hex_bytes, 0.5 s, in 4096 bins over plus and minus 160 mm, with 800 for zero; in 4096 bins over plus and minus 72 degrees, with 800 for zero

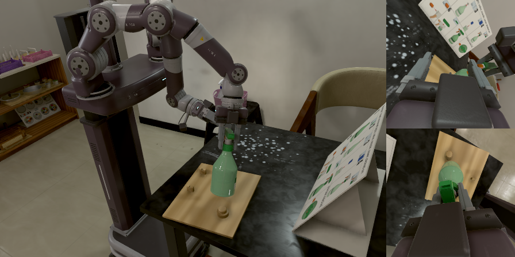R 58 546 832, -17 93 -32, -98 -18 -2, 34. L 64 559 987, 79 32 -53, -23 -64 -73, 88. Base. Camera 1488, -5 49 87, 100 10 0

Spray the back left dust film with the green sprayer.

7947EC7738ED7642D6BC9CA92B099291B87954E107800800800
